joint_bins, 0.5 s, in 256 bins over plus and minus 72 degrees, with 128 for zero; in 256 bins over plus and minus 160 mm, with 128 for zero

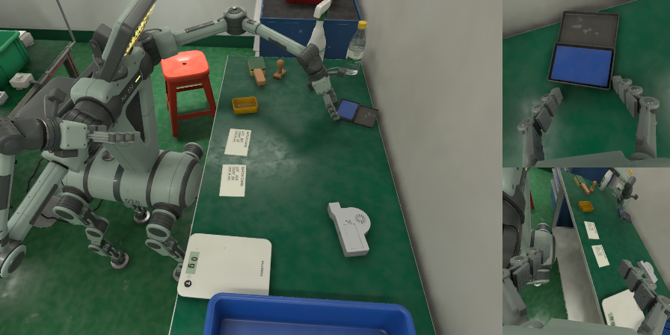R joints -28 68 99 134 -32 94 -26, 237 -260 259, 40 72 -56, 92 -29 27, 116. L joints 98 40 -97 77 -106 67 47, 769 258 17, 51 6 -86, 11 -99 0, 91. Torso joints 286. Camera 665 -781 812, -13 65 -75, 98 20 0

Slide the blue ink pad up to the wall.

128 128 128 128 128 128 128 255 122 139 137 109 152 119 59 200 128
